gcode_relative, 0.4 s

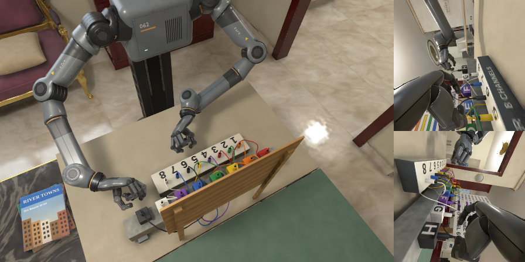R 640 -340 1019, 89 17 -42, -5 96 29, 13, tips 17 26 108, 26 66 109, 6 44 75, -13 40 67. L 513 -85 966, 90 1 -43, -15 94 -31, 13, tips 17 -26 108, 26 -67 109, 6 -44 74, -13 -40 67. Base. Camera 931 -297 1896, -44 26 -86, 47 88 3

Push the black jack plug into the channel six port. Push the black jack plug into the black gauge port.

T1 G91 G1 X-68.8 Y-0.2 Z21.3 A-0.1 B0.1 C0.4 S12.6
T2 G91 G1 X-47.6 Y70.8 Z31.8 A0.0 B0.0 C0.0 S13.2
